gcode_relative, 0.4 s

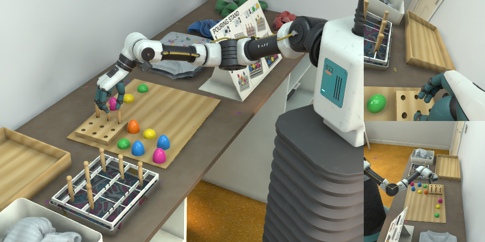R 509 -536 121, 5 2 -100, 99 9 5, 25, tips 15 27 125, 23 66 125, 6 67 125, -10 41 66, -22 40 59. Base. Camera 921 855 1025, -36 -75 -56, -90 43 0

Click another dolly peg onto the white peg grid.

G91 G1 X-25.7 Y-22.7 Z-35.8 A-0.9 B1.9 C2.0 S24.8
